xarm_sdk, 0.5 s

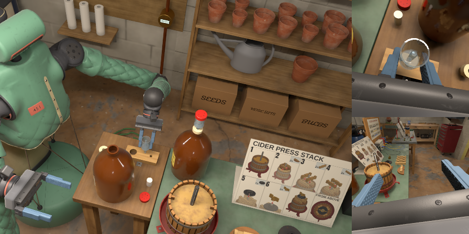R 620 -379 402, 96 28 -8, 30 -92 24, 110. L 612 101 102, 25 -63 -74, -93 -37 0, 37. Camera 1038 -637 1294, -25 60 -76, 86 49 11
right.set_servo_cartesian([620.3, -378.6, 401.8, 108.9, -75.1, 88.3])
right.set_gripper_position(850)
left.set_servo_cartesian([611.8, 100.5, 102.2, -180.0, -42.5, -68.4])
left.set_gripper_position(283)

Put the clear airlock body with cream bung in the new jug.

right.set_servo_cartesian([620.6, -378.5, 401.6, 108.8, -75.0, 88.3])
left.set_servo_cartesian([551.7, 74.7, 110.2, -180.3, -42.6, -89.6])
left.set_gripper_position(0)
